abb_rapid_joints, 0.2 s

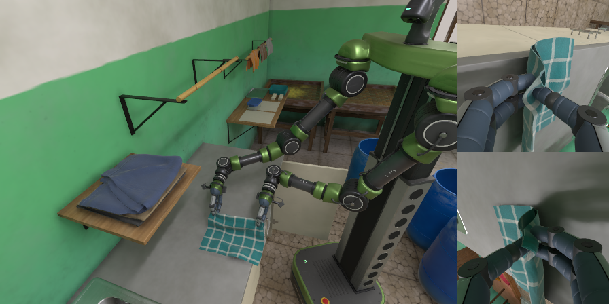R joints 2 35 46 80 -63 87, 745 -76 980, 27 54 -80, -40 -69 -60, 0, tips 0 -8 142, 12 6 145, -12 6 145. L joints -43 17 74 -76 -97 -83, 557 33 980, 39 43 -81, 41 71 58, 0, tips 0 7 143, 12 -6 145, -12 -5 146. Torso joints 759. Base. Camera 774 696 1838, -12 -82 -56, -98 18 -5
T_ROB_R: MoveAbsJ [2.4,34.6,45.5,80.4,-62.5,87.3], vmax, fine, tool0;
T_ROB_R: g_MoveTo 0.0;
T_ROB_R: Set_thumb [0.0,-7.5,142.2];
T_ROB_R: Set_index [11.5,5.8,144.6];
T_ROB_R: Set_middle [-11.5,5.6,145.1];
T_ROB_L: MoveAbsJ [-43.0,17.0,74.1,-75.5,-97.4,-83.3], vmax, fine, tool0;
T_ROB_L: g_MoveTo 0.0;
T_ROB_L: Set_thumb [0.0,7.2,142.6];
T_ROB_L: Set_index [11.5,-5.7,144.7];
T_ROB_L: Set_middle [-11.5,-5.1,145.5];
Set_torso [758.5];
Set_base [0.0,0.0,0.0];

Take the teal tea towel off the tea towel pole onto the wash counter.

T_ROB_R: MoveAbsJ [3.7,34.3,44.8,78.8,-64.1,87.4], vmax, fine, tool0;
T_ROB_R: Set_thumb [0.0,5.4,135.7];
T_ROB_R: Set_index [11.5,-5.9,138.9];
T_ROB_R: Set_middle [-11.5,-5.6,139.0];
T_ROB_L: MoveAbsJ [-44.6,17.8,71.4,-74.1,-98.3,-80.6], vmax, fine, tool0;
T_ROB_L: Set_thumb [0.0,-6.0,135.9];
T_ROB_L: Set_index [11.5,4.8,139.5];
T_ROB_L: Set_middle [-11.5,8.8,138.5];
Set_base [0.0,0.1,0.0];
